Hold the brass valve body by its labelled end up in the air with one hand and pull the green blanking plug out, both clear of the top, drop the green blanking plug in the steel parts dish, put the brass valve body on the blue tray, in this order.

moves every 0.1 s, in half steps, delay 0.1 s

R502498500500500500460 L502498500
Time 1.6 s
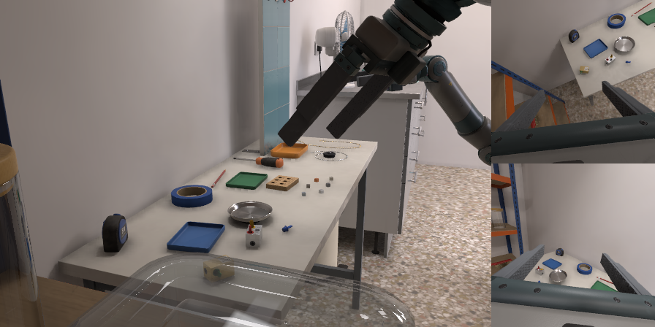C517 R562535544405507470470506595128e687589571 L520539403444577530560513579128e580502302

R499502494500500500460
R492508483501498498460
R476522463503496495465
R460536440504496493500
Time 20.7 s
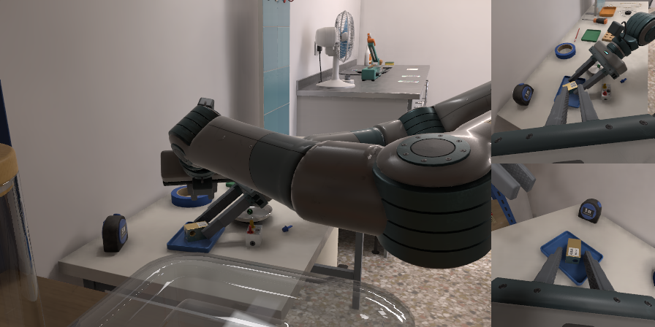C517 R472608480423556469464501593048e607564519 L476580459492561579599500510021e540539344

R546426518
R555394521
R554384520
R545392516
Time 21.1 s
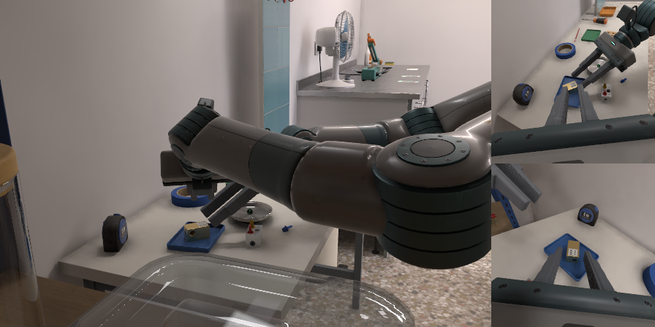C517 R478597482422555470464500593048e611565531 L476580459492561579599500510021e540539344

R533422510
R520454505
hold
hold
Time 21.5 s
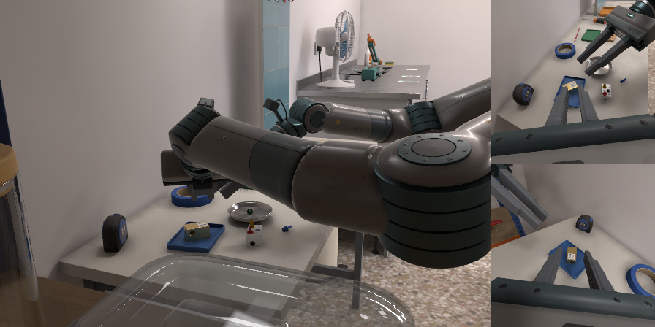C517 R482586484422555470464500593048e613563536 L476580459492561579599500510021e540539344

hold
hold
hold
R502496501
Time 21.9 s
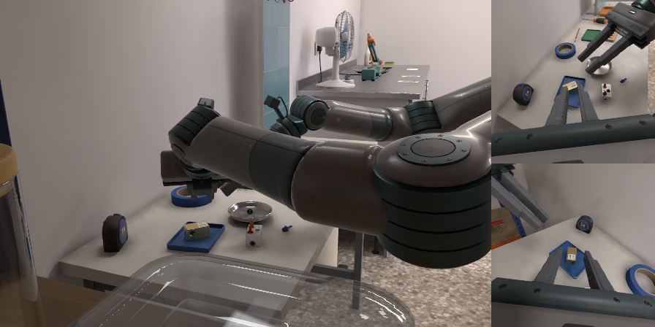C517 R482585484423556469464501593048e613562536 L476580459492561579599500510021e540539344

hold
hold
R502498501
hold
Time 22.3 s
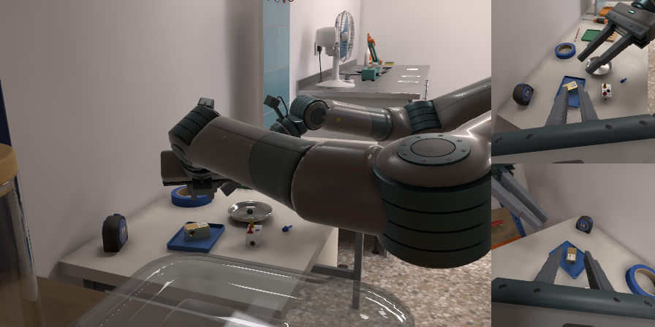C517 R482585484423555469464501593048e613562536 L476580459492561579599500510021e540539344

done
